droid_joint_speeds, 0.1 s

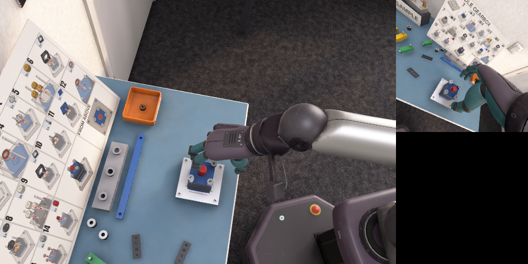R joints 13 -2 -20 108 9 37 -14, 441 -214 206, 0 0 -100, 91 -42 0, 70, tips 15 4 124, 24 89 125, 6 89 125, -10 40 66, -22 40 60. Torso joints 609. Base. Camera 584 14 925, -15 -40 -91, -97 24 6

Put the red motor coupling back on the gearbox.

[-0.02, -0.24, 0.17, 0.21, -0.27, 0.01, 0.35, 0.27, 0.000, 0.000, 0.000, 0.000, 0.000, 0.000, 0.000, 0.000, 0.000, 0.000, 0.000, 0.000, 0.000, 0.000, 0.000, 0.000, 0.000, 0.000, 0.00]
